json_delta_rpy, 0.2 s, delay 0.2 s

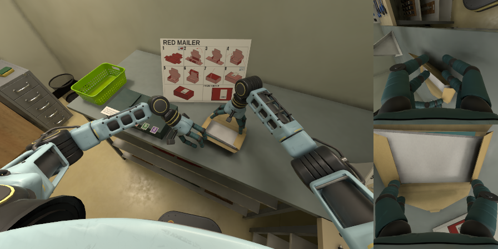R 568 -100 833, 4 10 -99, 36 93 11, 112, tips 19 -73 127, 19 73 127, -19 73 127, -19 -73 127. L 424 17 864, -13 -71 -69, 19 67 -72, 24, tips 19 20 131, 19 -20 131, -19 -20 131, -19 21 132. Base. Head 10 54. Camera 126 14 1395, 57 10 -81, 18 -98 0

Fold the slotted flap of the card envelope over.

{"right": {"position": {"x": 0.2, "y": -0.5, "z": -4.3}, "rotation": {"roll": -2.4, "pitch": 1.0, "yaw": 0.0}}}
